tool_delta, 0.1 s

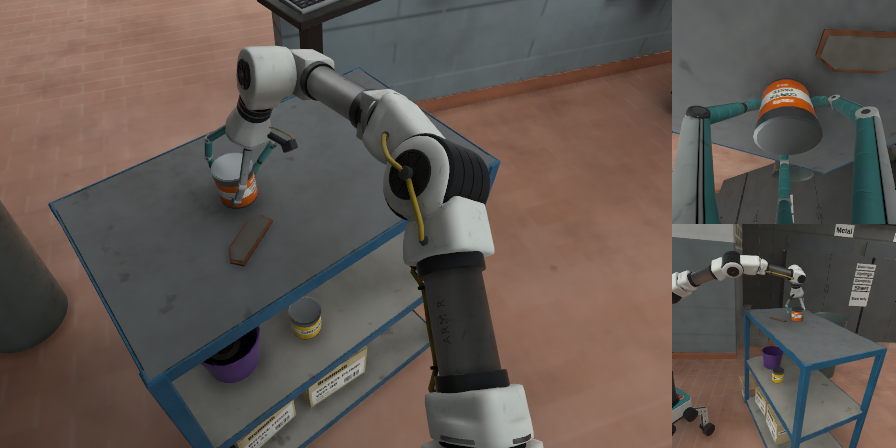R -213 692 716, -34 93 13, -73 -18 -66, 77, tips 0 -43 198, 44 26 200, -34 21 199. Base. Camera 1774, 0 76 65, 100 0 0

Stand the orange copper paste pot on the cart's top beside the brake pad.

R498500500500500500485t502534493i452470484m537482489 B500500500
